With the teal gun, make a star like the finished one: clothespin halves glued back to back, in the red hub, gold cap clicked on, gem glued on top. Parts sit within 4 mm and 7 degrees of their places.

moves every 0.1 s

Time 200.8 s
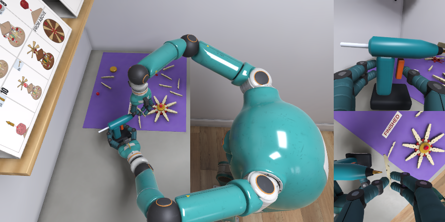C556 R477726403498600502578500563001t500491645i512510646m488509646e524684459 L450740389448509585585501553045t500531646i512470647m488469647e500683290

Lt500485496i500510498m500512497
Li500510498
Lt500488497
hold
Lt500490498i500507499m500509498
Lt500492498i500506499m500507498
Lt500493499i500505500m500506499
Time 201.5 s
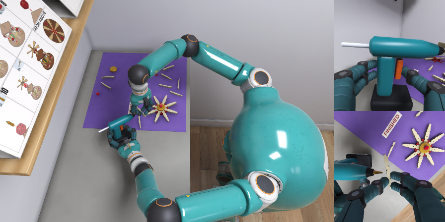C556 R477726403498600502578500563001t500491645i512510646m488509646e524684459 L450740389448509585585501553041t500530645i512471646m488471646e500683290

Lt500494499i500504500
Lt500495499m500505499
hold
Li500504499m500505499
Ri500494498m500494497 Lt500494499
hold
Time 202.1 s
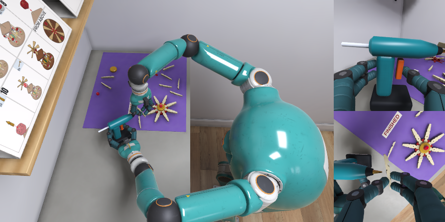C556 R477726403498600502578500563001t500491645i512510646m488509646e524684459 L450740389448509585585501553045t500532646i512470647m488469647e500683290

Lt500495499m500505499
hold
hold
R503501497500498500500 Li500504499
R506502493500496500500
R507502492500496500500
